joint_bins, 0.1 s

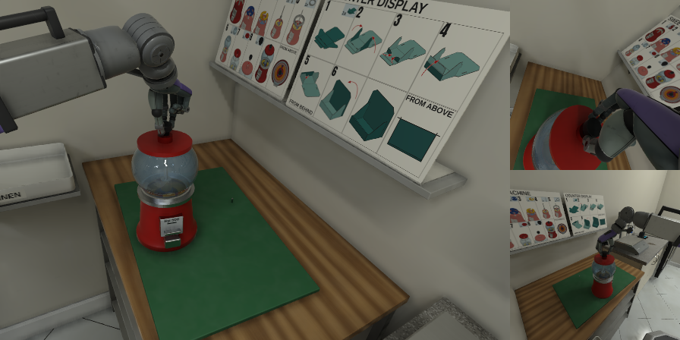R joints 14 102 110 24 -74 -41, 702 -78 327, -1 0 -100, 90 43 -1, 27, tips 15 25 122, 23 67 123, 6 67 123, -8 29 70, -16 30 60. Torso joints 706. Base. Camera 203 -587 646, 76 40 -51, 52 -84 12

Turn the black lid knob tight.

120 129 121 98 135 177 32 128 129 128 128 128 128 128 128 128 128 128 127 128 128 127 128 128 128 128
